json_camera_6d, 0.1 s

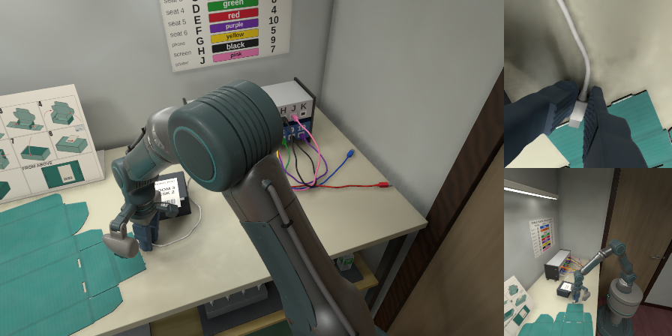R -272 198 852, -10 77 63, -23 59 -77, 12. Base. Camera 724, -2 -75 -67
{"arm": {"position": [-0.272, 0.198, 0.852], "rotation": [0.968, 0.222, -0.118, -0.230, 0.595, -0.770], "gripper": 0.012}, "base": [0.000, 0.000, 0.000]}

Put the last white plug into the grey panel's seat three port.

{"arm": {"position": [-0.272, 0.187, 0.844], "rotation": [0.969, 0.221, -0.113, -0.226, 0.597, -0.769], "gripper": 0.006}, "base": [0.000, 0.000, 0.000]}
